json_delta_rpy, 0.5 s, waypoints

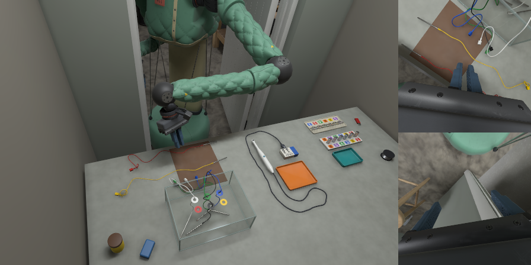R 306 -158 674, 13 10 -99, -18 98 8, 110. L 810 397 914, 16 37 -92, 92 -39 0, 11. Camera 1409 684 1678, -65 -23 -72, -39 92 6

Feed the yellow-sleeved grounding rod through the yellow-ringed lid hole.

{"right": {"position": {"x": -0.2, "y": 0.1, "z": 0.1}}, "left": {"position": {"x": 32.1, "y": 23.0, "z": -67.3}, "rotation": {"roll": 0.6, "pitch": -0.1, "yaw": 32.4}}}
